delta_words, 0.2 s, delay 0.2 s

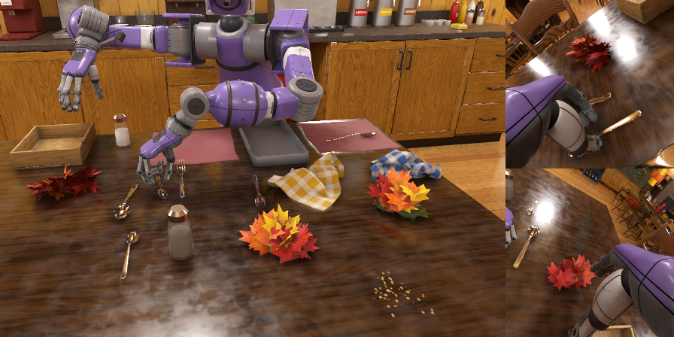R -456 308 1055, 0 100 0, -26 0 -97, 96, tips 15 -12 123, 21 106 124, 4 106 125, -13 107 122. L -245 471 910, 0 100 0, 95 0 31, 22, tips 15 -28 125, 23 -65 126, 7 -65 125, -10 -41 66. Base. Camera 1258, 0 44 90, 100 0 0

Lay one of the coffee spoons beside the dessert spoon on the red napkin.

R right 0 L right 1 down 11 near 1 tipaway 0 open 1t500500500i501500500m500500500r500500500 B500500500
